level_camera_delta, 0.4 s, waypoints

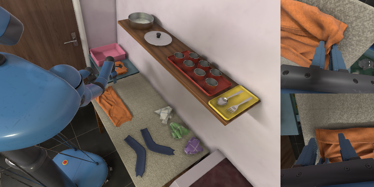R -170 1024 1053, 6 100 4, 64 0 -77, 50. L -298 1117 996, 27 96 -10, -62 26 74, 15. Base. Camera 1147, 5 75 66, 100 -7 0

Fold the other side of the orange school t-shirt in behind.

R500500500 L495491501500500501510 B500500500
